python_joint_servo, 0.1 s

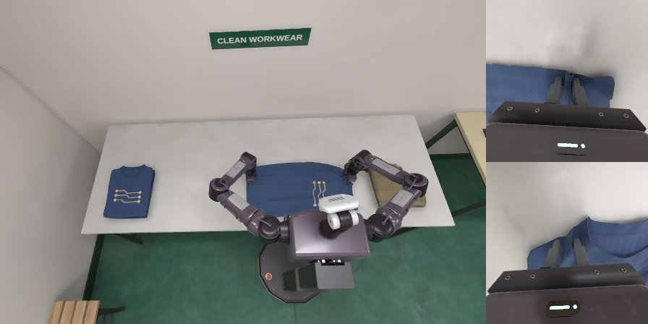R joints 84 53 -112 89 -63 -3 38, 477 -307 14, 0 0 -100, -100 2 0, 23. L joints 82 52 -109 87 -64 -4 35, 487 305 15, 1 0 -100, 100 -1 1, 19. Torso joints 757. Base. Camera -137 290 1554, 44 4 -90, -1 -100 -4
right.servo_j([1.468, 0.919, -1.961, 1.560, -1.095, -0.059, 0.656])
right.gripper.move(0.023)
left.servo_j([1.434, 0.905, -1.908, 1.525, -1.112, -0.072, 0.609])
left.gripper.move(0.019)
torso.move(0.757)
base.move(0.000, 0.000, 0.000)

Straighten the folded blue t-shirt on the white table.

right.servo_j([1.463, 0.925, -1.963, 1.567, -1.089, -0.063, 0.656])
right.gripper.move(0.013)
left.servo_j([1.430, 0.903, -1.910, 1.526, -1.118, -0.072, 0.612])
left.gripper.move(0.009)
